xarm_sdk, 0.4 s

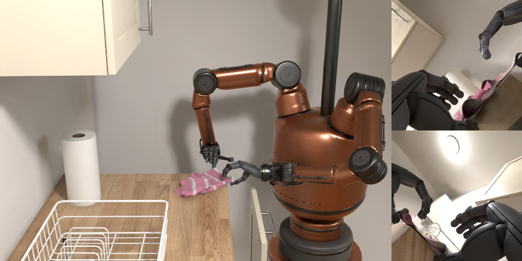R 401 -215 933, 66 64 -40, 29 27 92, 42, tips 13 12 105, 18 67 105, 3 67 105, -11 68 102. L 428 -110 926, 59 -56 -58, -41 40 -82, 35, tips 12 -16 105, 18 -63 105, 3 -64 105, -11 -64 102. Camera 1668 1024 1694, -65 -68 -33, -72 69 -1
right.set_servo_cartesian([400.7, -215.3, 933.1, 113.7, -0.4, 133.8])
right.set_gripper_position(445)
right.move_thumb(12.7, 11.9, 104.6)
right.move_index(17.7, 66.8, 105.2)
right.move_middle(3.2, 66.5, 105.1)
right.move_ring(-10.7, 67.5, 102.0)
left.set_servo_cartesian([428.2, -109.9, 925.9, -125.2, 0.6, -133.8])
left.set_gripper_position(372)
left.move_thumb(12.5, -15.7, 104.5)
left.move_index(17.9, -63.5, 105.2)
left.move_middle(3.2, -63.6, 105.2)
left.move_ring(-10.7, -63.7, 101.9)

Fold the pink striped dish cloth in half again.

right.set_servo_cartesian([400.7, -215.6, 939.1, 113.7, -0.4, 133.8])
right.set_gripper_position(414)
right.move_thumb(12.7, 15.8, 104.1)
right.move_index(17.7, 64.9, 105.2)
right.move_ring(-10.7, 62.0, 102.0)
left.set_servo_cartesian([428.5, -109.9, 933.4, -125.2, 0.6, -133.8])
left.set_gripper_position(378)
left.move_thumb(12.6, -15.4, 104.6)
left.move_index(17.9, -63.8, 105.7)
left.move_ring(-10.7, -64.1, 102.4)
